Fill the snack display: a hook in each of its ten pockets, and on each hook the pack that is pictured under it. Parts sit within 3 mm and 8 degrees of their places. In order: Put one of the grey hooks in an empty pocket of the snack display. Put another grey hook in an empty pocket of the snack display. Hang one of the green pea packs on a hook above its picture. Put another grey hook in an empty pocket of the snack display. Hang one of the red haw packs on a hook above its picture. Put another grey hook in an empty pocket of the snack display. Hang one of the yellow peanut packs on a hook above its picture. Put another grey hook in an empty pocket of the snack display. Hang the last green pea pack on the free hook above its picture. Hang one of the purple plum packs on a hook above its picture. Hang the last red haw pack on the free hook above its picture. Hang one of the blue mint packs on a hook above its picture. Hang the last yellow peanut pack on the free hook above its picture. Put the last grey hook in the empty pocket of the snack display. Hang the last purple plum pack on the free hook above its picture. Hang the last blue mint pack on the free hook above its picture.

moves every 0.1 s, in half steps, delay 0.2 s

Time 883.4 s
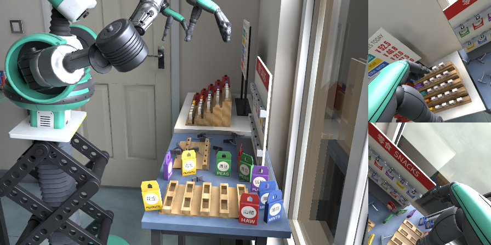C519 R517521514500600500600500506096t515488623i521606624m504606625r487607622l472604602e463520447 L490534641500600500400500495096t515512623i521394624m504394625r487393622l472396602e416549660

hold
Lm500502500
Li498500500m500519499r500511501l500502501
Li496500500m500544485r500542494l502524507
Li495500500m502555462r502563467l506554496
Lm502540457r503550448l507560468
Li498500500m502517470l505538455
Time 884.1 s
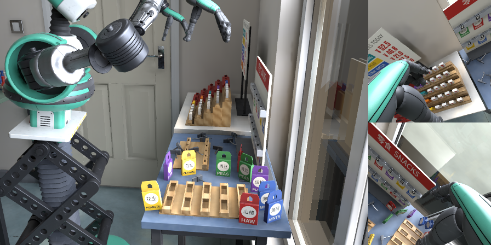C519 R517521514500600500600500506096t515488623i521606624m504606625r487607622l472604602e463520447 L490534641500600500400500495080t515512623i517394624m504440608r488439613l474424609e416549660

Ll501511465
Lm500501494l500500486
Lm500500495r500500498l500498495
Rm500498500 Lr500499496l501499497
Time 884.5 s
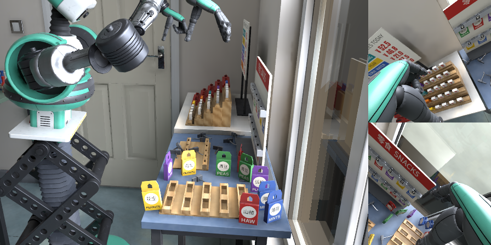C519 R517521514500600500600500506096t515488623i521606624m504606625r487607622l472604602e463520447 L490534641500600500400500495072t515512623i515395624m506457578r490461570l478462563e416549660

Ri498500500m500481499r500489501l500498501 Lr500499496
Ri496500500m500456485r500458494l502476507 Lr500500498l500500499
Ri495500500m502445462r502437467l506446496 Lr500500499
Rm502460457r503450448l507440468
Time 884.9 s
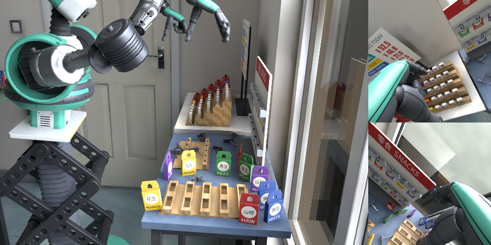C519 R517521514500600500600500506091t515488623i519605624m504583622r487589622l472597606e463520447 L490534641500600500400500495072t515512623i515394624m506457574r490460567l479461560e416549660

Ri498500500m502483470l505463455
Rl501489465
Rm500499494l500500486
Rm500500495r500501495l500501494
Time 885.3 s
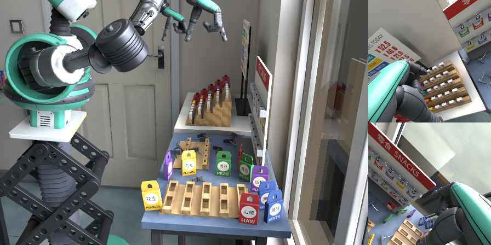C519 R517521514500600500600500506071t515488623i515605624m506543579r490539571l479538566e463520447 L490534641500600500400500495072t515512623i515394624m506457574r490460566l479461560e416549660

B502504496
Rr500500498 B508515487
Rr500500499 B516530475
B522542464
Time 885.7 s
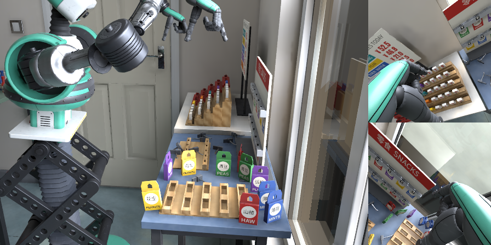C519 R517521513501600501600499503072t515488623i515605624m506543574r490540567l479539560e463520449 L494533640501600501400501497072t515512623i515394624m506457574r490460566l479461560e418549662

B526548458
B527549457
B524544462
B518534471
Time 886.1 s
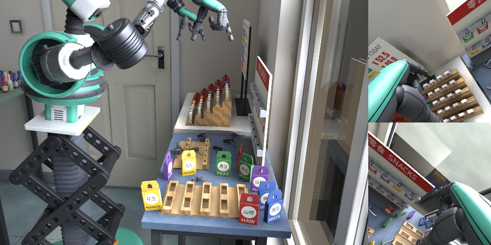C519 R524521520500600500600500493072t515488623i515606624m506543574r490540566l479539560e462520459 L513534649500600500400500507072t515512623i515394624m506457574r490460566l479461560e441549676

B510519483
hold
L492494492
hold
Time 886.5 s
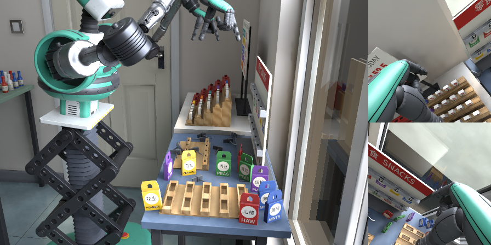C519 R527521521500600500599500488072t515488623i515606624m506543574r490540566l479539560e462520465 L524534651500600500401500513072t515512623i515394624m506457574r490460566l479461560e453549682

hold
hold
R509488510507508502500t500503501i500497501e500484508
R514476515517516504500t500509502i500492502e502470518
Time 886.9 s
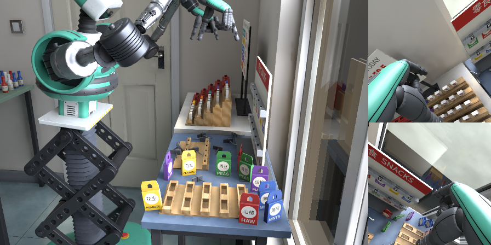C519 R527521521500600500599500488072t515488623i515605624m506543574r490540566l479539560e462520465 L524534651500600500401500512072t515512623i515394624m506457574r490460566l479461560e453549682

R524484529526526506500t500511501i500489501
R536508545532532506500t500512500i500487500
R544530553537536509500t500510500i500489500
R545536551539538509500t500511500i500488500
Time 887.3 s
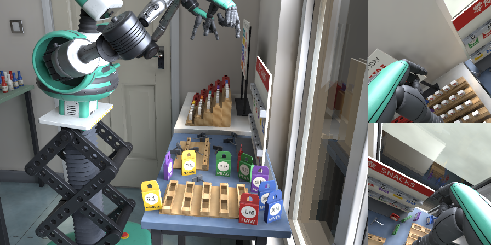C519 R531519527498599516596507473053t515500625i515593625m506543574r490540566l479539560e465517470 L523534650501600500401501512072t515512623i515394624m506457574r490460566l479461560e453549682

R540540546541538508500t500513500i500487500
R535542543541540508500t500511500i500488500
R531542542541540508500t500510500i500488500
R528544540541540508500t500509500i500488500
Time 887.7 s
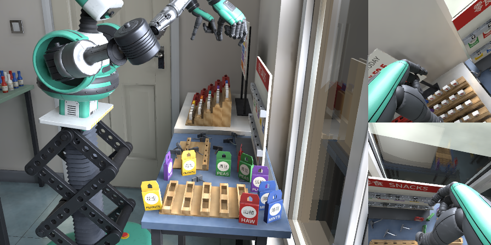C519 R540527538500590544585523452031t515514625i515577625m506543574r490540566l479539560e469522474 L523534650500600500401500512072t515512623i515394624m506457574r490460566l479461560e453549682

R528546538541538508500t500509500i500495500
R526548539541538508500t500510500i500495500
R523548535542538510500t500503499i500495499
R521548534540540511500t501511497i502483496m500500498r500500498l500500498
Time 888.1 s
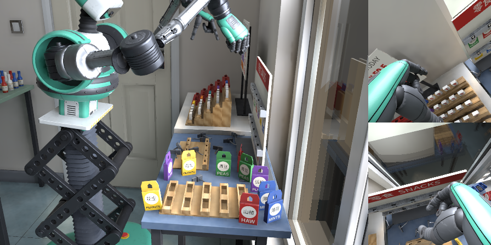C519 R546536547510574566568544441016t515525625i516568626m506543574r490540566l479539560e472530476 L523534650500600500401500512072t515512623i515394624m506457574r490460566l479461560e453549682

R519548535538540513500t500501500i500499500m500501500r500501500l501500500
R519550535537540518500t500509498i500495498m500500499r500500499l500500499
R516552533536540522500t499497501i498507502m500500501r500500501l500500501
R516552531533540525500t500498501
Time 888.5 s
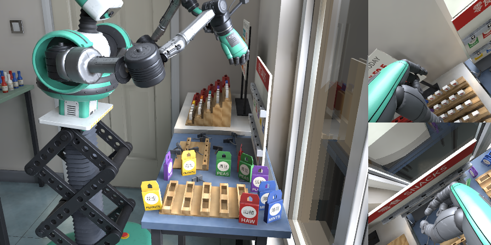C519 R551545554524556579546565440005t516531624i516559624m506544573r490540566l479539559e473538477 L523534650500600500401500512072t515512623i515394624m506457574r490460566l479461560e453549682

R513552530533540525500m500500501
R512552530533540525500
R507556529533540525500
R507556527533540525500i500501500
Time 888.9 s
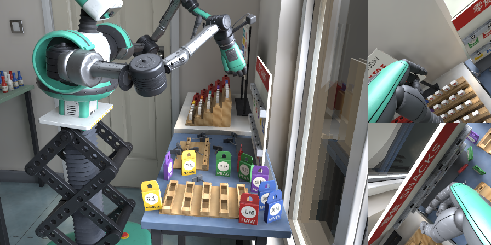C519 R555555561539541582518584449009t515529624i515563626m506544574r490540566l479539560e475546481 L523534650500600500401500512072t515512623i515394624m506457574r490460566l479461560e453549682

R505556528533538525500
R503554528533538525500
R499554529533540527500
R495554530535540526500
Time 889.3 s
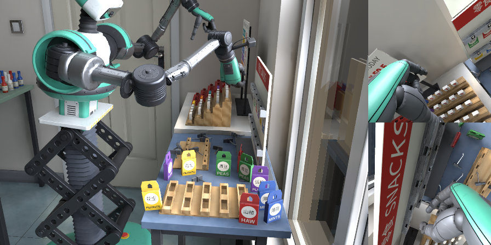C519 R557566566555531578490595469010t515529624i515564625m506544574r490540566l479539560e474554484 L523534650500600500401500512072t515512623i515394624m506457574r490460566l479461560e453549682

R493556529535540524500
R492556527533538525500
R490554527531538527500
R489554530530538530500
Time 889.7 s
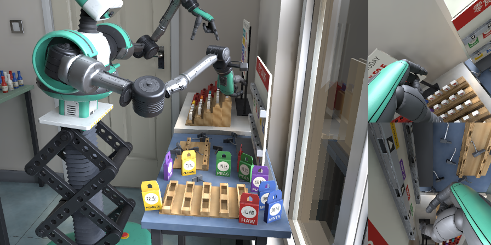C519 R556579572572524565466594502010t515529624i515564625m506544574r490540566l479539560e473563486 L523534650500600500401500512072t515512623i515394624m506457574r490460566l479461560e453549682

R485554531530536532500
R482554529529536534500
R482552529528534536500
R482552529528534536500
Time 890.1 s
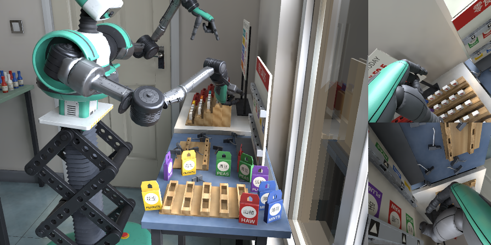C519 R554589577580528553452583528010t515529624i515564625m506544574r490540566l479539560e471571490 L523534650500600500401500512072t515512623i515394624m506457574r490460566l479461560e453549682

R478554528528534536500
R476554529528534536500
R476554529528534536500
R476556529528534536500
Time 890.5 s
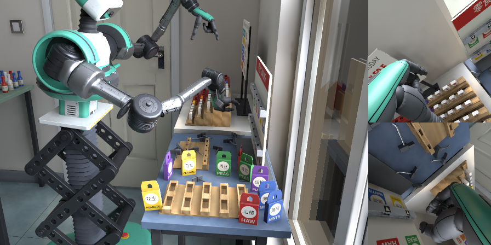C519 R550600583582541539444562555010t515529624i515564625m506544574r490540566l479539560e468578495 L523534650500600500401500512072t515512623i515394624m506457574r490460566l479461560e453549682

R474558529528534536500
R474560529528534536500
R476564527527534535500
R478566526527534535500
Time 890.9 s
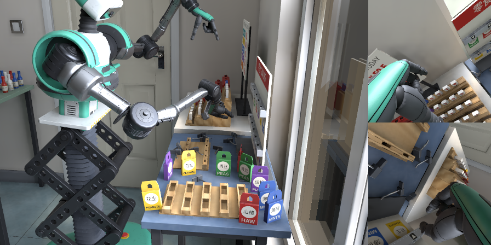C519 R545613588579555529447534578010t515529624i515564625m506544574r490540566l479539560e463586500 L523534650500600500401500512072t515512623i515394624m506457574r490460566l479461560e453549682

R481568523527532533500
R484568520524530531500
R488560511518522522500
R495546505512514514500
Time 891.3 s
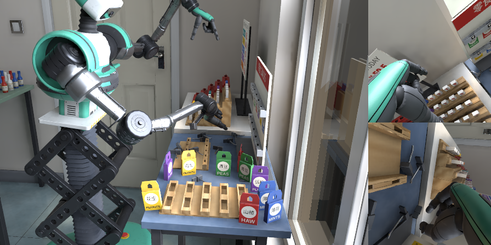C519 R541629593569569523464505593010t515529624i515564625m506544574r490540566l479539560e457593505 L523534650500600500401500512072t515512623i515394624m506457574r490460566l479461560e453549682

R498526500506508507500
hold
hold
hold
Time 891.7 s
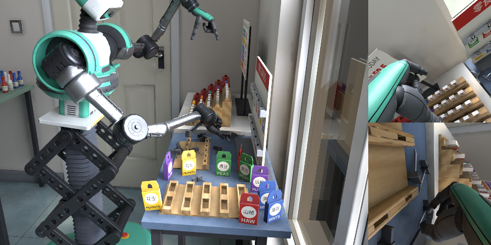C519 R540634593567571522469500595010t515529624i515564625m506544574r490540566l479539560e455595507 L523534650500600500401500512072t515512623i515394624m506457574r490460566l479461560e453549682

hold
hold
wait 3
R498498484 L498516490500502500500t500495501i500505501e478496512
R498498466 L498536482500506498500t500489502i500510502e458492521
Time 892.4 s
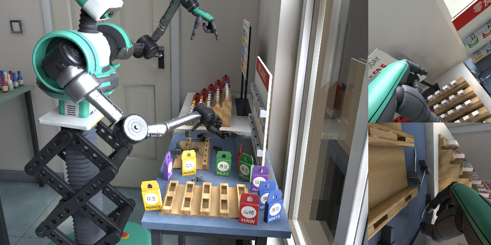C519 R540634593567571522468500595010t515529624i515564625m506544574r490540566l479539560e455595506 L523534650500600500401500512072t515512623i515394624m506457574r490460566l479461560e453549682

R494500442 L498564467499510496500t500489501i500512501e444504524
R492500426 L497584455497514495500t500488500i500513500e459536510
R492502416 L497602445497518495500t500490500i500511500e474572496
R493500419 L498610443496520493500t500489500i500512500e481596482
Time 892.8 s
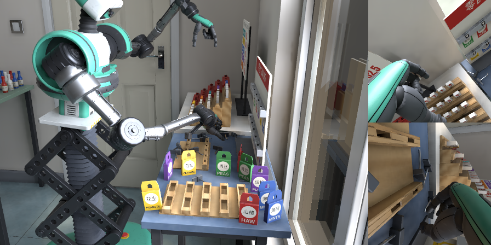C519 R539634583567571522468500595010t515529624i515564625m506544574r490540566l479539560e452597498 L523545644502600500402502519052t515499625i515409625m506457574r490460566l479461560e444551686

R494502434 L498614441496522493500t500488500i500512500e479600474
R497500453 L496612441496522493500t500489500i500512500
R496500476 L494612442496524493500t500490500i500512500
R498500490 L494614442496524493500t500491500i500507500
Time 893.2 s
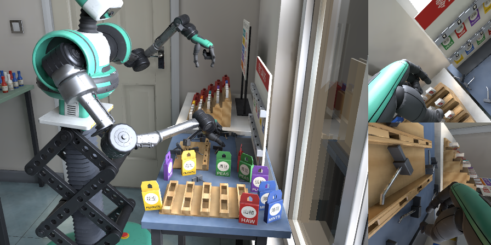C519 R538634569567571522468500595010t515529624i515564625m506544574r490540566l479539560e448597489 L523568632507600496406508533030t515485625i515424625m506457574r490460566l479461560e440570682

L495612439496526493500t500491500i500505500
L497612439496526493500t500498499i500505499
L498612441496524493500t501489497i502516496m500500498r500500498l500500498
L496614441496522493500t500497500i500501500m500499500r499500500l501500500
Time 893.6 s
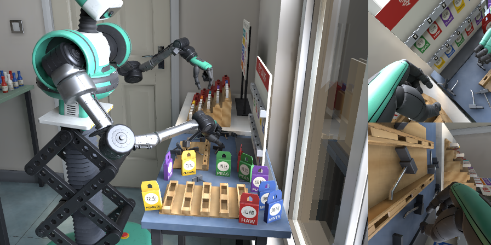C519 R538634568567571522468500595010t515529624i515564625m506544574r490540566l479539560e448597488 L523591620511599492414513549016t515475625i516432625m506457574r490460566l479461560e432583676

L496616443496522491500t500492499i500504499m500500499r500500499l500500499
L499616445496522493500t499503501i498493502m500500501r500500501l500500501
L501610454496520493500m500500501
L504598464499516494500t500503501
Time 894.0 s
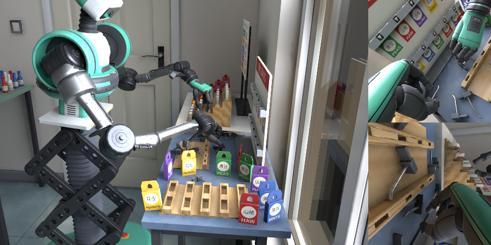C519 R538634568567571522468500595010t515529624i515564625m506544574r490540566l479539560e448597488 L522617608515598487424519562009t515471624i516437625m506457574r490460566l478461559e427590671

L503578477499510496500
L503554487500506498500
L503528495
hold
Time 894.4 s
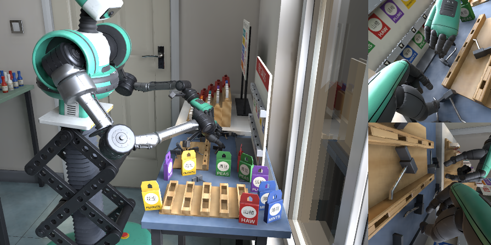C519 R538634568567571522468500595010t515529624i515564625m506544574r490540566l479539560e448597488 L523631603516598486429521567012t515472624i515434626m506456574r490460566l478461560e426594667

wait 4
L500498500
hold
hold
L504510501500494502500
L507520502501488506500
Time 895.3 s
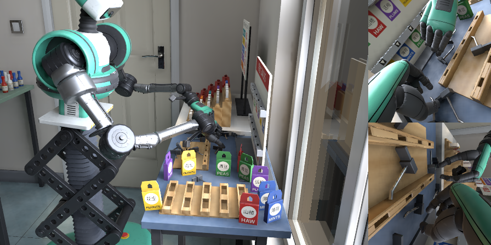C519 R538634568567571522468500595010t515529624i515564625m506544574r490540566l479539560e448597488 L523632603516598486429522567012t515472624i515434626m506456574r490460566l478461560e426595667

L506526501
L504524499
L503524497
L503522497
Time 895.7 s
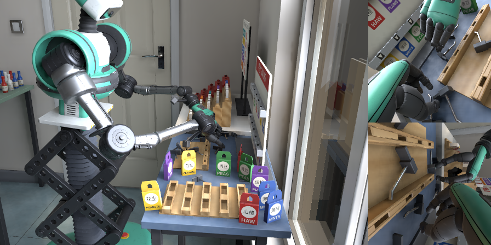C519 R538634568567571522468500595010t515529624i515564625m506544574r490540566l479539560e448597488 L525637604514598487425519563012t515472624i515434626m506456574r490460566l478461560e426597664

L501514498
hold
Lt500501500
Lt500501500
hold
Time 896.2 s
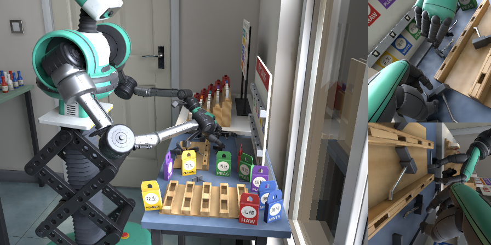C519 R538634568567571522468500595010t515529624i515564625m506544574r490540566l479539560e448597488 L525639603514598487425519563012t515472624i515434626m506456574r490460566l478461560e426597663

R494492499t500495500i500506500 Lt500496500i500505500
R480478495502500500500
R459458492507500496500 Li501506500
R440438490512500491500 Lt500496500i501506500
R426426491521502485500 Li501506500
R420420493530504478500 Lt500497500i501506500
